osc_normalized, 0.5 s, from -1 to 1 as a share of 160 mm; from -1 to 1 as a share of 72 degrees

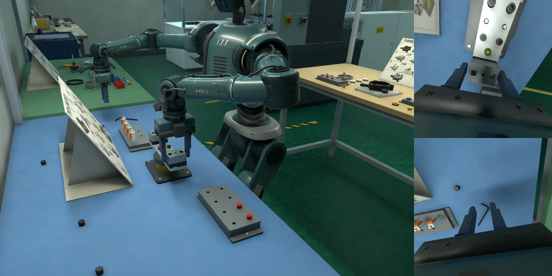R 481 -359 107, 0 1 -100, 1 -100 -1, 30. L 375 260 98, 0 -1 -100, -100 -3 0, 65. Base. Camera 660 1095 556, -38 -82 -42, -91 42 1

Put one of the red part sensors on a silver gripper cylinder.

[0.000, 0.000, 0.000, 0.000, 0.000, 0.000, 0.46, -0.045, 0.120, 0.216, 0.000, 0.000, 0.000, 0.53, 0.000, 0.000, 0.000]
